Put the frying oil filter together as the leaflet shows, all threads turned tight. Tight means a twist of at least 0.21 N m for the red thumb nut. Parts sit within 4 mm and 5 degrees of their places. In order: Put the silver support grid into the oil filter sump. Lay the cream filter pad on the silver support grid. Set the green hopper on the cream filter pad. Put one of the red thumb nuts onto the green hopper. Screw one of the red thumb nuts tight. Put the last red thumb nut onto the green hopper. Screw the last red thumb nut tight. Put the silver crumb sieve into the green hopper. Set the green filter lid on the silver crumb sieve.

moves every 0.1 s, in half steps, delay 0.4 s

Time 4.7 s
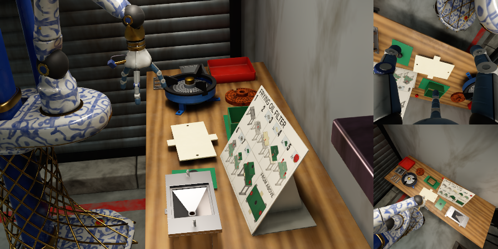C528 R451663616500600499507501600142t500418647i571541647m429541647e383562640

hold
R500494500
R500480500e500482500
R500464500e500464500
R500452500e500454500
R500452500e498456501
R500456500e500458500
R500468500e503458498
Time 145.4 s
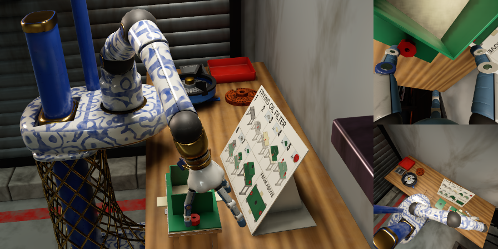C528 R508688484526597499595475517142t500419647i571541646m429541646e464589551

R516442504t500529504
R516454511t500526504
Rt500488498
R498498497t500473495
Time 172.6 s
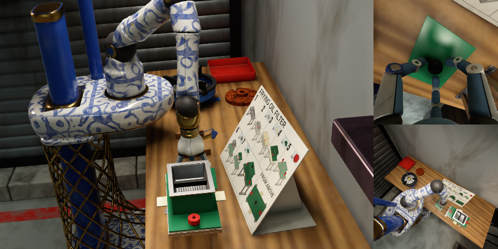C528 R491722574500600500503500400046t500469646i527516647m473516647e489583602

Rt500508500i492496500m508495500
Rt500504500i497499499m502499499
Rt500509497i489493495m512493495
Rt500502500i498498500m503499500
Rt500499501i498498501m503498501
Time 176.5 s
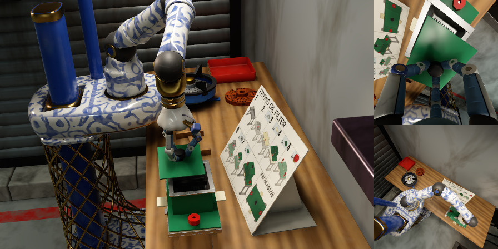C528 R484666517502600500400502491024t500479645i518510645m484510644e488585597

hold
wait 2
R507504489500498500500
R517510478
R521514473500498500500
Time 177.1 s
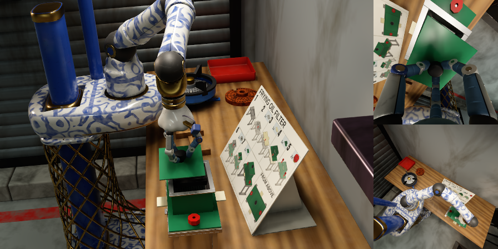C528 R485666517502600499400502492024t500479645i518510645m484510644e488586597

R519516477500498500500
R512514486
R506514491
R502514496
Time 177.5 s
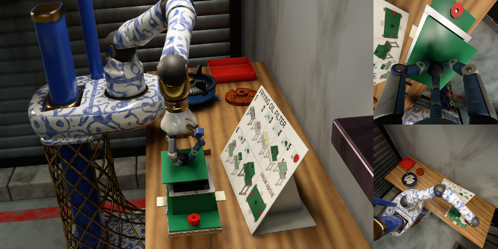C528 R488668513502600499400501491024t500479645i518510645m484510644e488589593

R501514497
R500514500
R500512500
R501508502
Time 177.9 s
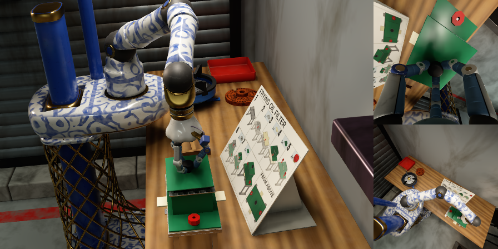C528 R489671511502600500400501491024t500479645i518510645m484510644e488592591

hold
R498500501
hold
hold
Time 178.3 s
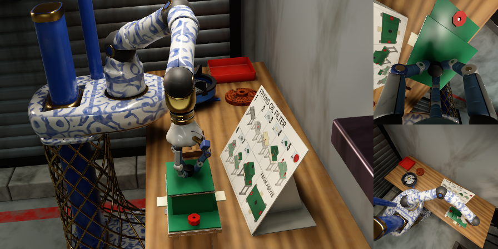C528 R490674511502600499400501490024t500479645i518510645m484510644e488593591

R500498500
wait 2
R500500500t500513494i483490490m517492491
Rt500499500i499500500m501500500
Ri501500500m499500500
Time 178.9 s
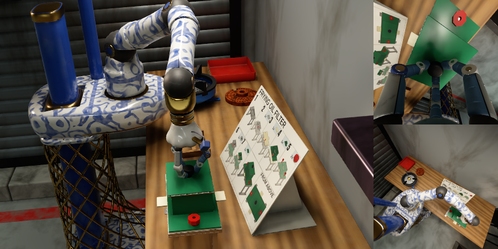C528 R489674511502600499400501491024t500479645i517510644m484510644e488593591

Rt500499500i501501500m499501500
Rt500499500i501501500m499501500
Rt500498500i501501500m499501500
hold
hold
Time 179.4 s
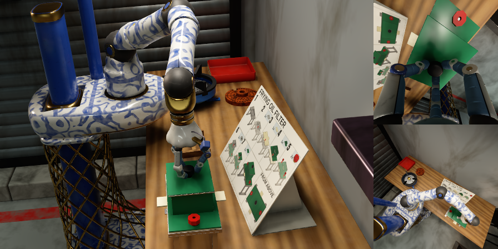C528 R489674511502600499400501490030t500476645i520512645m481511645e488593591

Ri502501500m497502500
Rt500499501i503502501m496502501
Rt500498501i504502501m495502501
Rt500497501m496502501
Ri502501501
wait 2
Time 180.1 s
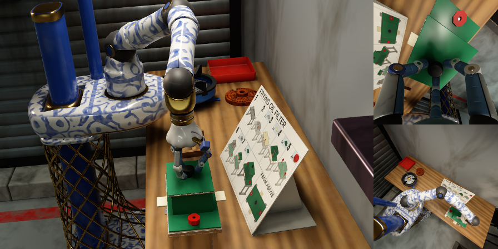C528 R489674511502600499400502490035t500474646i522513645m478513646e488593591

R500484500t500494500i505503500m495503500
R499466503t500488500i510506500m490506500e499492505
R496446509t500484500i514508500m486508500e498482513
R493432516t500486500i513507500m487508500
R489426528
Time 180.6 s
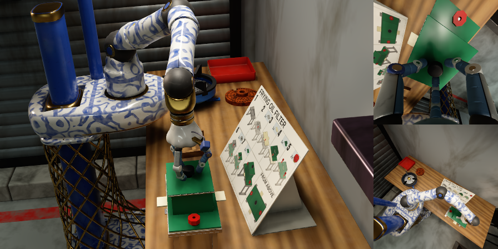C528 R489674511502600499400502491041t500471646i525515647m475514646e488593591

R484428535
R486438534
R487450529i501501500
R492466521
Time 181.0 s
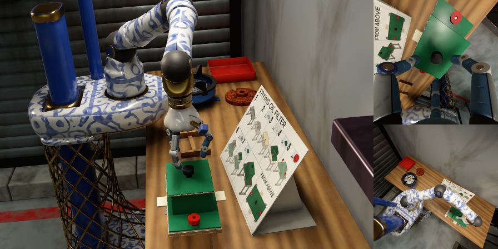C528 R488660514502600499400502491076t500454646i539523647m460523646e487586595

R496480512
R499492505
hold
hold
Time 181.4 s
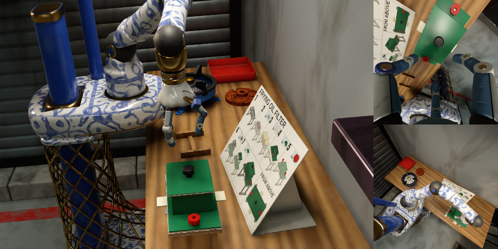C528 R485649521502600499400502491079t500452646i541524647m459524646e485579602

hold
hold
hold
hold
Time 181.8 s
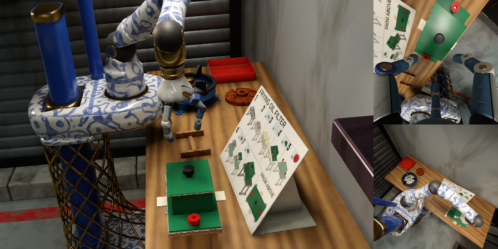C528 R485648521502600499400502491079t500452646i541524647m459524646e485578603

hold
hold
hold
hold
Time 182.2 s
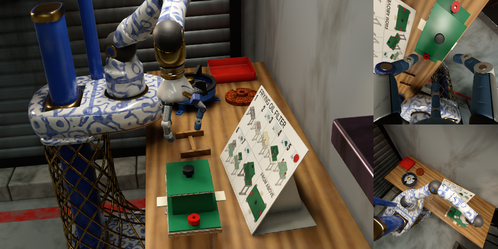C528 R485648521502600499400502491079t500452646i541524647m459524646e485578603

hold
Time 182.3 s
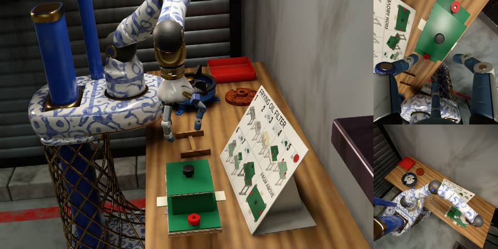C528 R485648521502600499400502491079t500452646i541524647m459524646e485578603

hold
R500498500
hold
hold
hold
hold
R500500500
done
